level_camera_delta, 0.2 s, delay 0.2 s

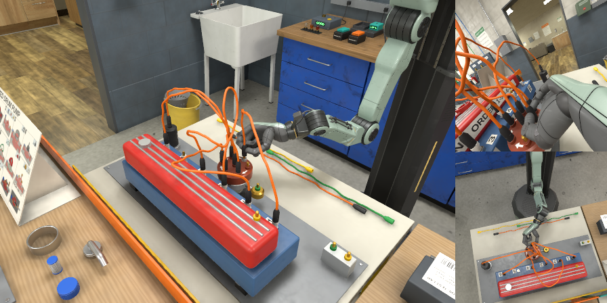R 45 664 909, -68 45 -57, -66 -4 75, 3, tips 24 40 129, 24 70 130, 8 54 76, -14 52 67. Base. Camera 1618, 0 59 81, 100 1 0

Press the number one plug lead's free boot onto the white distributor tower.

R499509500500500503497t502521489i505481488m500500500r500500500 B500500500
